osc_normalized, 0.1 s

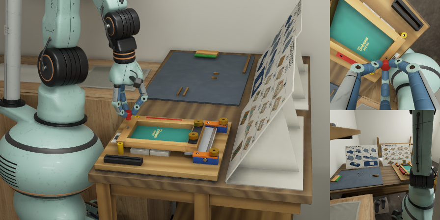R -15 -270 112, 0 -1 -100, -64 77 -1, 16, tips 0 -15 146, 15 9 146, -14 8 146. Base. Camera -911 -1355 766, 63 65 -42, 71 -70 -3

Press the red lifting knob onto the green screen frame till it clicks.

[-0.006, 0.003, -0.027, 0.000, 0.000, 0.000, 0.98, 0.000, 0.000, 0.000, 0.000, 0.000, 0.000, 0.000, 0.000, 0.000, 0.000, 0.000, 0.000]
